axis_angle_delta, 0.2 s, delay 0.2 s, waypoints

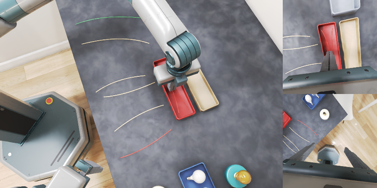R 600 50 223, 0 0 -100, 0 -100 0, 128. L 641 461 26, 0 0 -100, 66 75 0, 1. Camera 703 190 743, -19 26 -95, 86 50 -4

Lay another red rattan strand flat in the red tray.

right position: 0.0 0.0 0.0; rotation: 0.68 -0.73 0.01 0.1
left position: 0.0 0.1 -0.8; rotation: 0.10 -0.25 -0.96 0.5; gripper: 0.0
